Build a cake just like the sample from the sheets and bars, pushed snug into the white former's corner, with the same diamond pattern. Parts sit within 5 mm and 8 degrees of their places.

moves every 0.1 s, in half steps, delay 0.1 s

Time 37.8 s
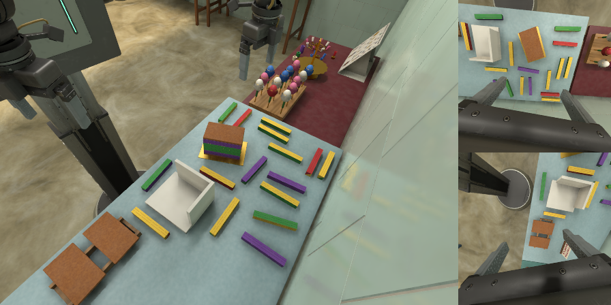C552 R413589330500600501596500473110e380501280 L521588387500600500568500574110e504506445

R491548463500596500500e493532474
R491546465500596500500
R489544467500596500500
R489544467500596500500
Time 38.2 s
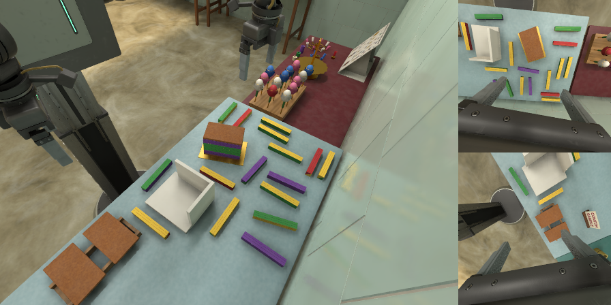C552 R411599322500600500556500417101e378509274 L522588387500600500568500574110e504506445

R491544465500596500500
R492542467500594500500e488530481
R492542467500596500500
R492542470499596499500
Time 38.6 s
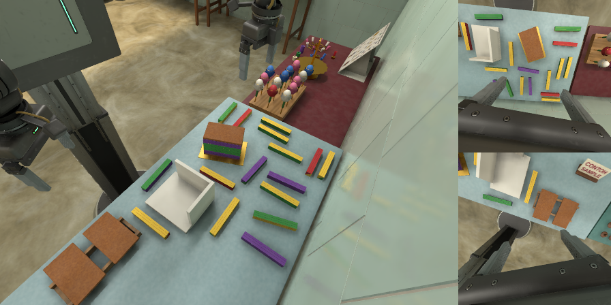C552 R409609315500600501489501401101e376517268 L521588387500600500568500574110e504506445

R490542468497596500500
R490542468500596500500
R492542467500596500500e483534481
R492544467500596500500e484534482
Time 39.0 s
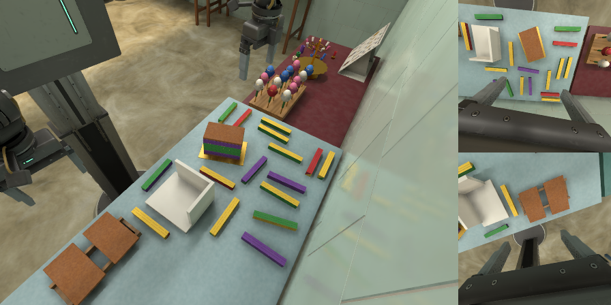C552 R407618308500600500427500432101e373525264 L522588387500600500568500574110e504506445

R492542467500596500500e483534483
R492542467500596500500e480536483
R489544467500596500500e477538483
R492544467499594499500e477538483
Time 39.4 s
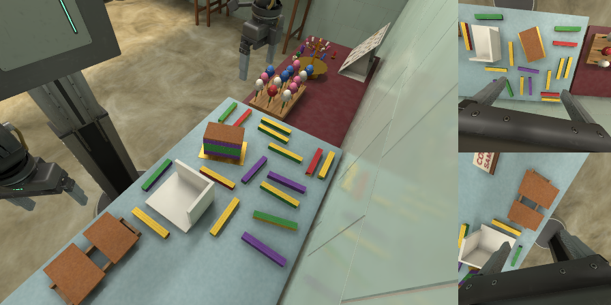C552 R405627301500600500400500496101e369533260 L521588387500600500568500574110e504506445

R491546465500596500500e480538486
R491546465500596500500
R491546463500594500500
R491550463500596500500
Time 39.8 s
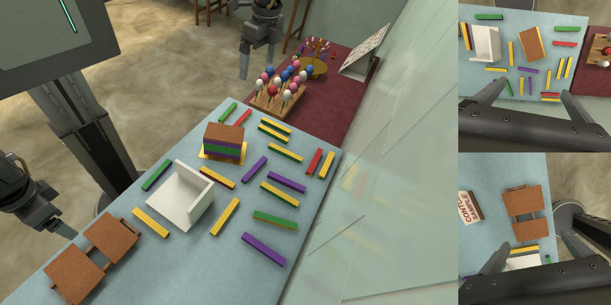C552 R403637294500600500421500562101e364541256 L521587387500600500568500574110e504505445

R489552461500596500500
R489556461500594500500e476540492 Le499500501
R488560460500594500500
R490564458499594499500
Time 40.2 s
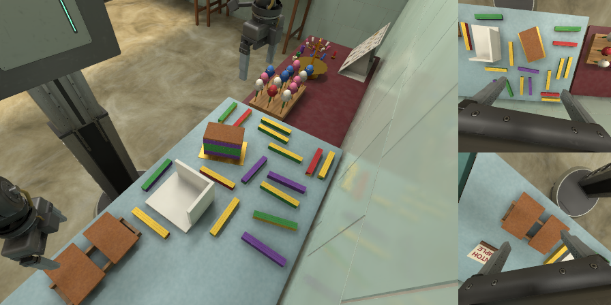C552 R401648286500600501481499598101e358550254 L521588387500600500568500574110e504506445

R488570460500590500500
R489574464500580500500
R494564476499554499500
R498550489499528499500e501530504
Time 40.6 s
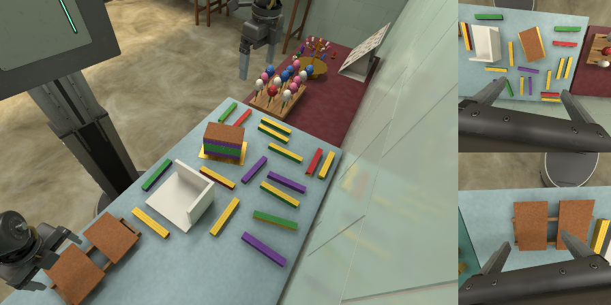C552 R399663277500600501545499589101e353562253 L521588387500600500568500574110e504506445

R500526497500512500500
hold
hold
hold
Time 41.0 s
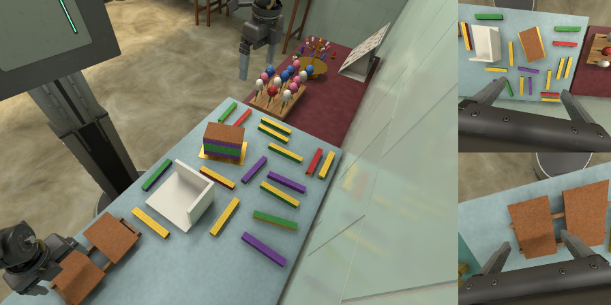C552 R399670275500600500557500582101e353566254 L522588387500600500568500574110e504506445

R499524501
R499548501
R499554501
R500544500
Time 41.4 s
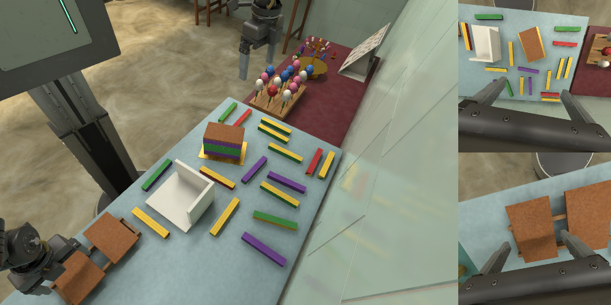C552 R398675276500600500557500582101e353569255 L521588387500600500568500574110e504506445

R501530501499498499500
R501518501499498499497
R500508500
hold
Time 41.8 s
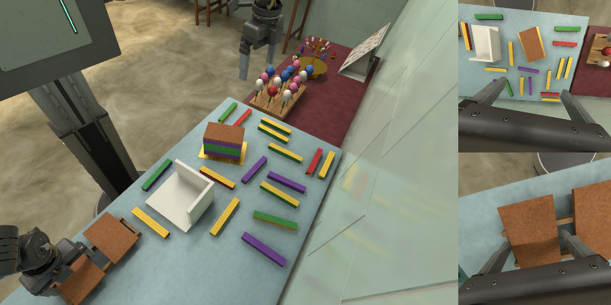C552 R399682276501600500556500583101e354574256 L522588387500600500568500574110e504506445

R499500499500500500497
R500500500
R500500500500500500497
hold
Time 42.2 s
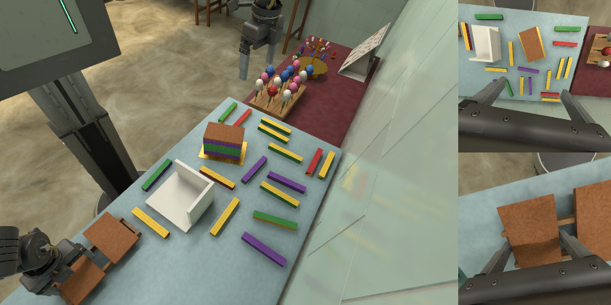C552 R399682276501600500556500583095e354575256 L521588387500600500568500574110e504506445

R499500501500500500497
hold
R500500500500500500497
hold
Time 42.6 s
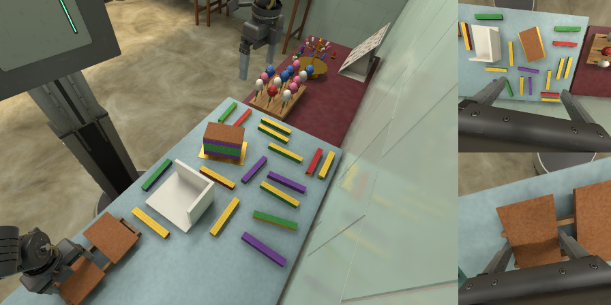C552 R399682276501600500556500583089e354575256 L521588387500600500568500574110e504506445

hold
R500500500500500500497
hold
R500496500
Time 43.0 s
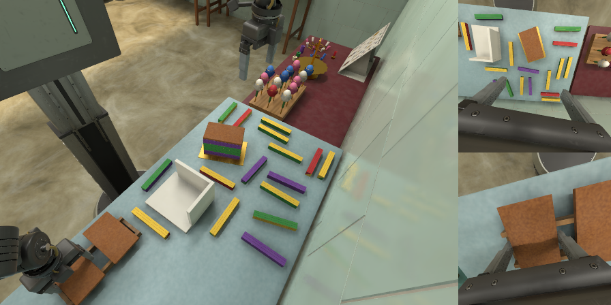C552 R399682276501600500556500583085e354575256 L521588387500600500568500574110e504506445

R500482503500496500497
R500464506500486500500
R502450511500458500500e510458494
R502446520500428500497
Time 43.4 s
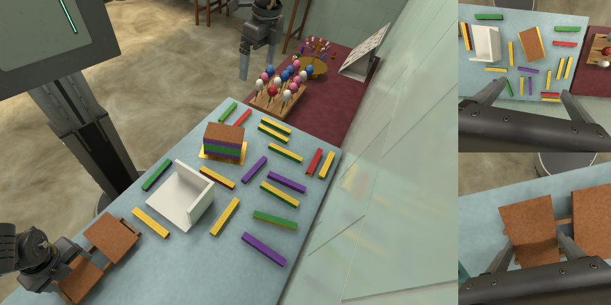C552 R399679276501600500552500585083e354572255 L522588387500600500568500574110e504506445

R503450524499412501500
R503454527499406501500
R504460526501404501497e524462503
R501464526501404501500e520460501
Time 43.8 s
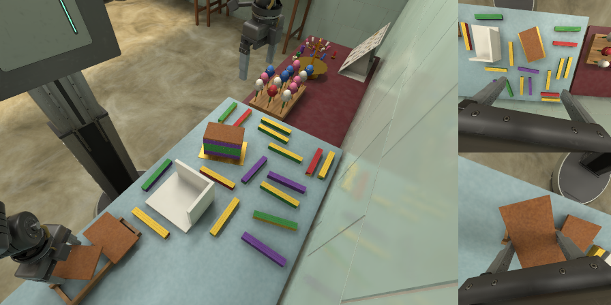C552 R399668281501600499495501600081e357563254 L521588387500600500568500574110e504506445

R503466527500404500500e522464504
R503468527500404500497
R501468526500404500500
R501468526500404500500
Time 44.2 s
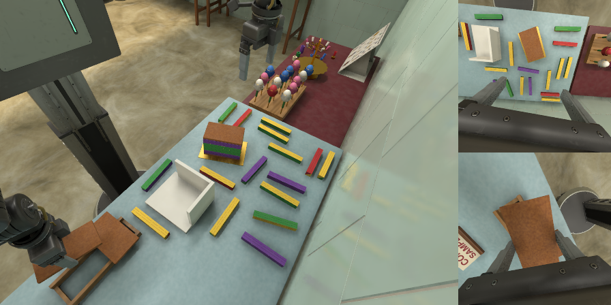C552 R400662286500600500438500578079e361556255 L521588387500600500568500574110e504506445

R503470527500404500500e525472507
R504470529500404500500e528470510
R504470529500404500497e525468510
R503470530500406500500
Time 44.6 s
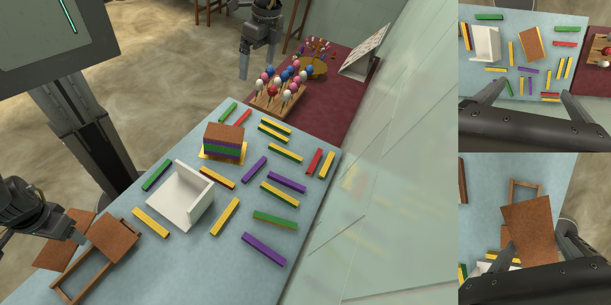C552 R400655291500600500402500518078e365550256 L521588387500600500568500574110e504506445

R502468533500406500500
R504466537500404500500
R505468541500410500500e537468521
R505476544500420500500e540478524
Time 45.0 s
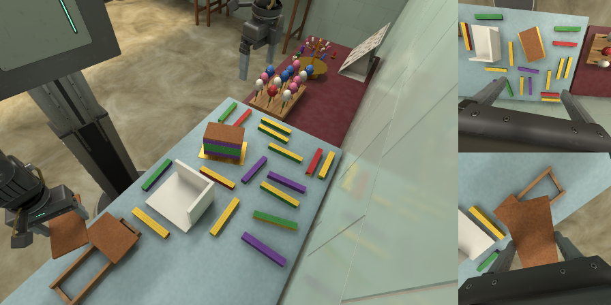C552 R401648298501600500413500450077e370544259 L522588387500600500568500574110e504506445

R504498534500444500500e532500517
R502518520501472501500
R500518506500490500500
R497508500500498500500
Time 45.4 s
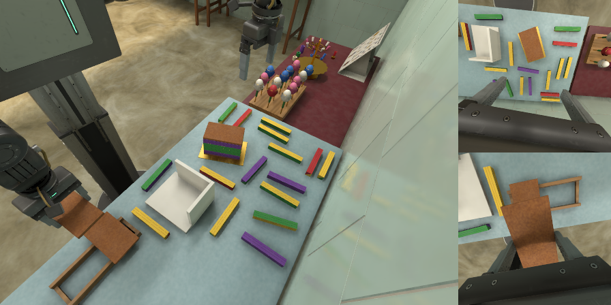C552 R402646306500600500449500414076e377543262 L522588387500600500568500574110e504506445

hold
hold
R501498501
hold
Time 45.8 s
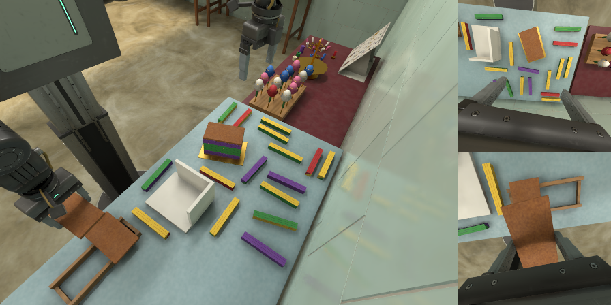C552 R402648306500600500450500413076e377544262 L521588387500600500568500574110e504506445

hold
R500498500
R500498500
hold
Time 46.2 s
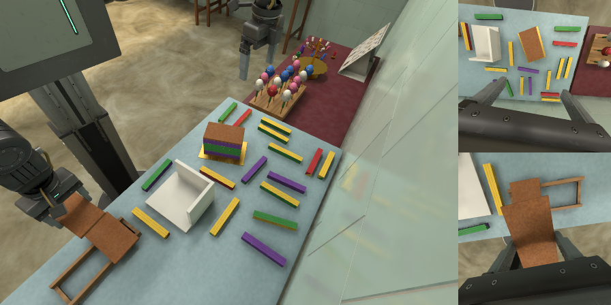C552 R402647306500600500450500413076e378544262 L522588387500600500568500574110e504506445

hold
B500500501
B500500508
R500500500 B501500522
L500500503 B502500539
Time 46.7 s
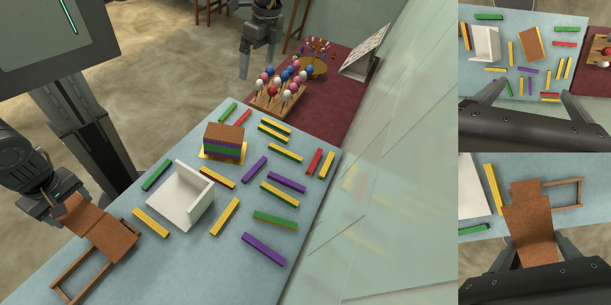C552 R402647306500600500450500413076e379544262 L522588387500600500567500574110e504506446

R504498505 B503500553
L505502509 B504500562
R503498505 B504500567
R501500502500498500500 B504500570
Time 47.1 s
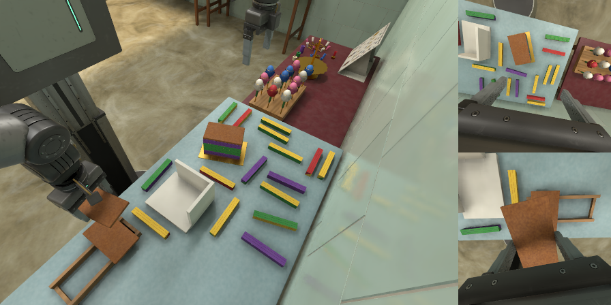C552 R418647313500600500464500407076e400544265 L523588410500600500556500583110e497506465

B504500568
B503500561
B502500551
R497498499 B502500538
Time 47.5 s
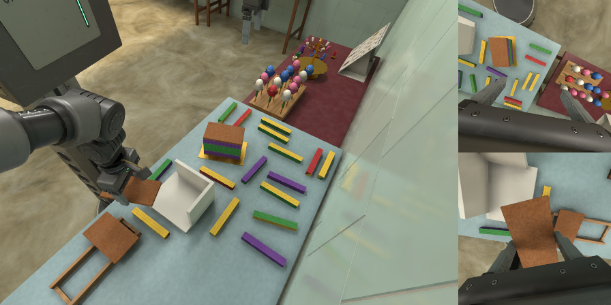C552 R437648325500600500484500401076e429544275 L521588442500600500538500593110e484506490

B502500522
R498500494 L500498494 B503500508
R498500494500502500500 B512500500
B527500499
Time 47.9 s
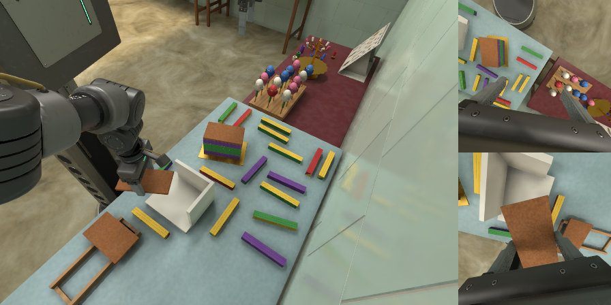C552 R444647330500600500492500400076e440544279 L518588454500600500530500595110e478506498

B541500499
B548500500
B549500500
B543500500
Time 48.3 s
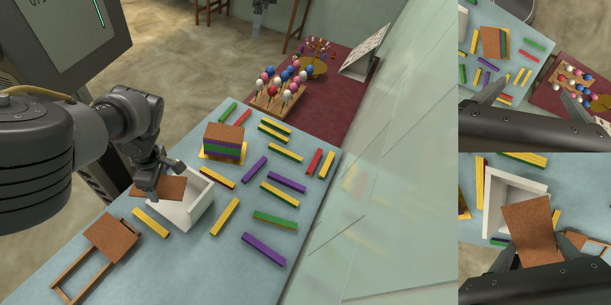C552 R458647325500600500491500400076e454544274 L532587447500600500531500595110e493506493

B531500500
L482492501 B515500500
B503500494
B499500482
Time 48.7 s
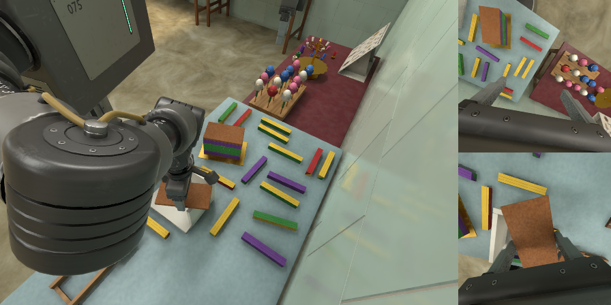C552 R473648320499600500491500400076e467544270 L548589442499600500531500595110e506506489

R488496502 B499500466
L502500493 B500500452
L514506486 B500500441
B501500434
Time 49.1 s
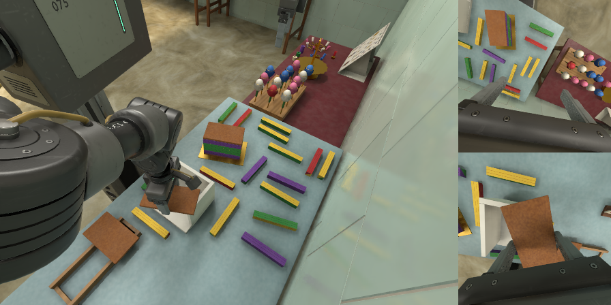C552 R463647315500600499482500402076e455544264 L548587431501600499539500592110e514506478

R498500496 L500500496 B501500429
L490494503 B500500427
B499500429
B499500435
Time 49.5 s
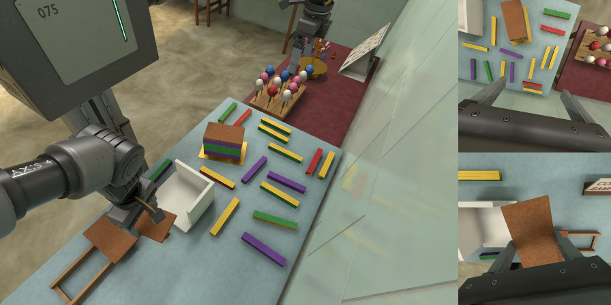C552 R446648301500600500462500408076e427544254 L554588396500600500557500582110e529506451

B500500444
B500500455
B500500467
R501498504 L500500506 B500500482
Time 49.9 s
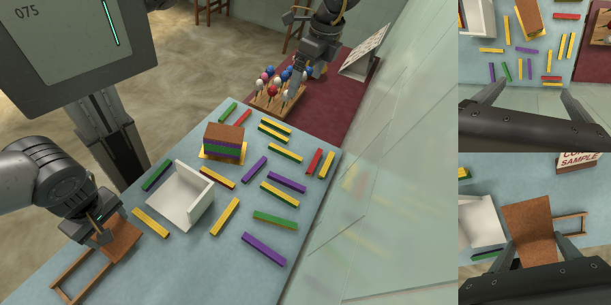C552 R428648294500600500446500416076e402544251 L551588368500600500571500571110e537506427

L497498509
R501498504 L500498508
hold
hold
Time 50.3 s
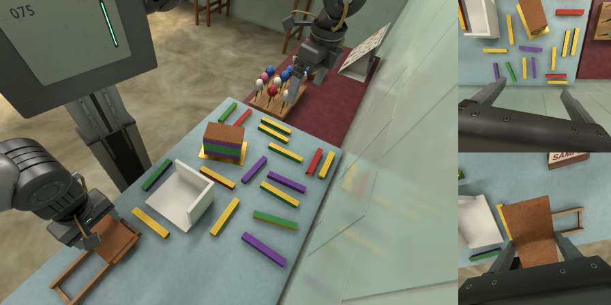C552 R425647293500600500444500417076e397544251 L550587364500600500573500568110e538506423

hold
hold
hold
hold
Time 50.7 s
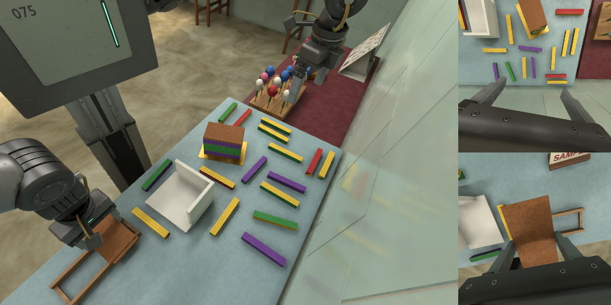C552 R426648293500600500444500417076e398544251 L551588364500600500573500568110e538506423

hold
hold
R512506514
R526516531
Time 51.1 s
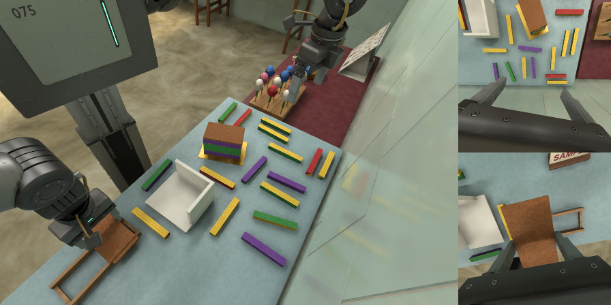C552 R426648293500600500444500417076e398544251 L551588364500600500573500568110e538506423

R548526554
R566534572
R576542585
R579546591e598544577
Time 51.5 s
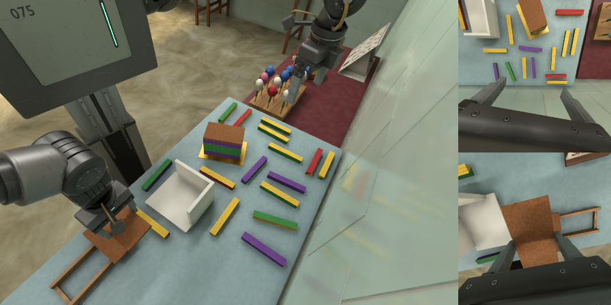C552 R433652301500600500444500417076e412550258 L550587364500600500573500568110e538506423

R579548591e589546583
R578552586e578550586
R569556578e562554582
R562558565e547552573
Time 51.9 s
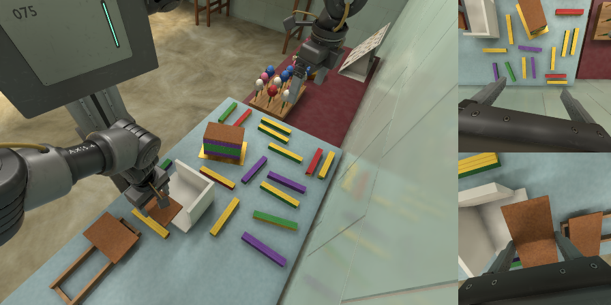C552 R452664322499600500444500417076e431560276 L551588364500600500573500568110e538506423

R542552540
R523540519e508544527
R507522504
hold
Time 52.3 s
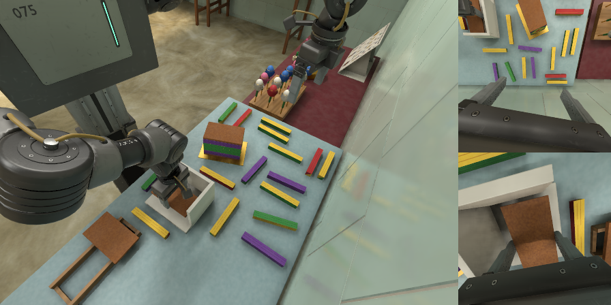C552 R462675332499600500444500417076e438571287 L551588364500600500573500568110e538506423

hold
R500500500
hold
R500502500
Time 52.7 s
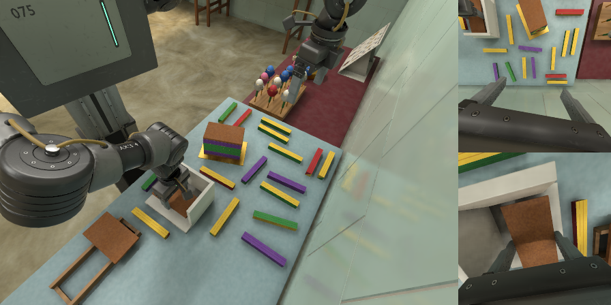C552 R462676331500600500444500417076e438572287 L550588364500600500573500568110e538506423

R501512501
R503526503
R504530504
R506526503e494532506
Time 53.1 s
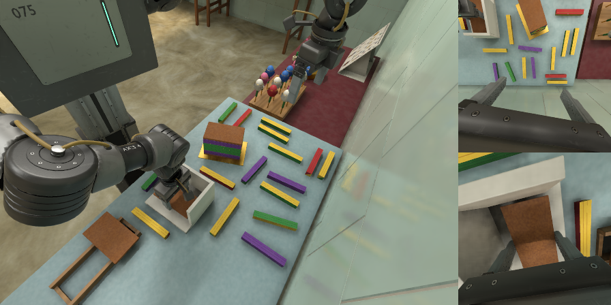C552 R463678332500600500444500417076e438574288 L551588364500600500573500568110e538506423

R507518504e492532503
R506512503e493524502
R506506500
R504502496500500500527
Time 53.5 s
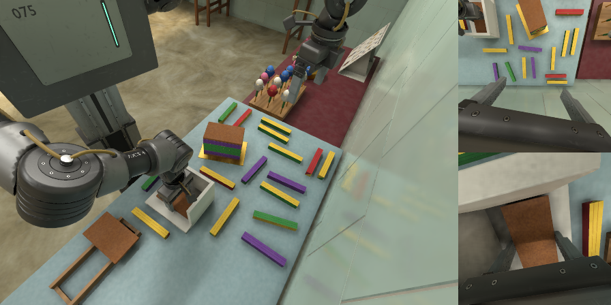C552 R464683333500600500444500417076e437580289 L551588364500600500573500568110e538506423

R503500497
hold
hold
R500496500
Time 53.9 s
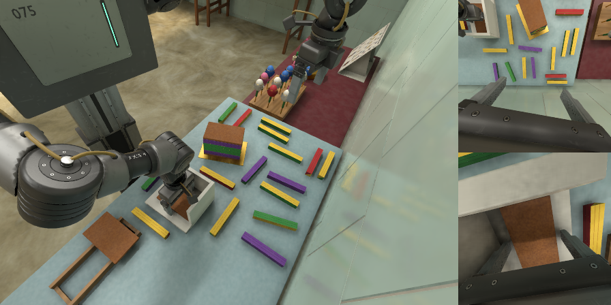C552 R465683332500600500444500417103e436581290 L551588364500600500573500568110e538506423

R500484500
R499472499
R497470497
R494476497
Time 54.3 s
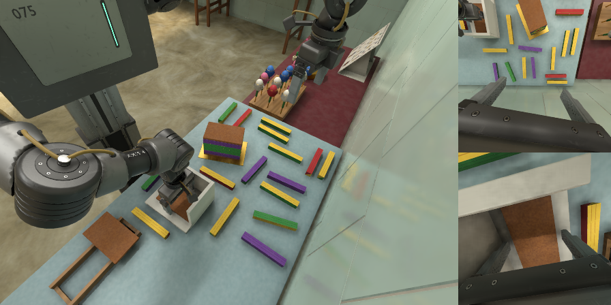C552 R465680332500600500444500417103e437578289 L551588364500600500573500568110e538506423

R496486499
hold
hold
hold
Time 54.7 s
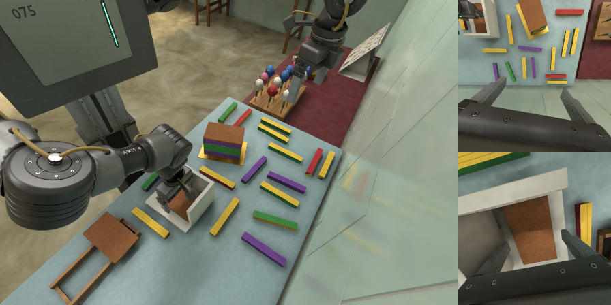C552 R464677332500600500444500417103e437576287 L551588364500600500573500568110e538506423

hold
hold
R497500500
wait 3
R486502480500500500460
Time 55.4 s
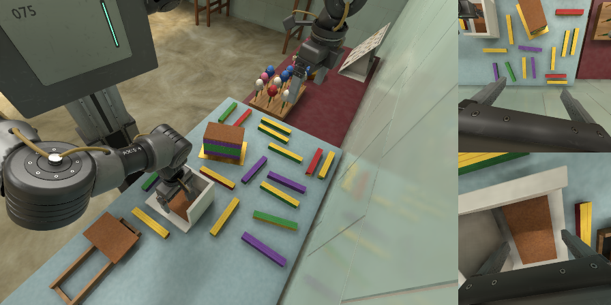C552 R464677332500600500444500417103e436576287 L551588364500600500573500568110e538506423

R472504459500500500460
R465506444500500500460
R462506441500500500460
R467504451501500499460
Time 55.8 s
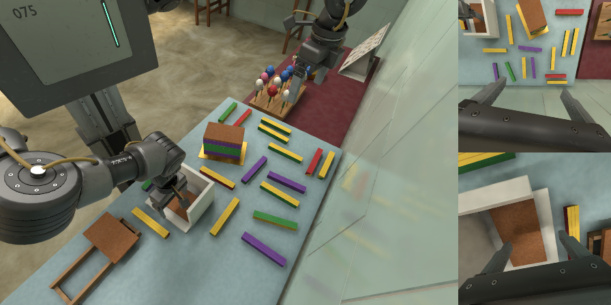C552 R459678325500600500444500417087e432576281 L551588364500600500573500568110e538506423

R475502465500500500460
R487502482500500500466
hold
hold
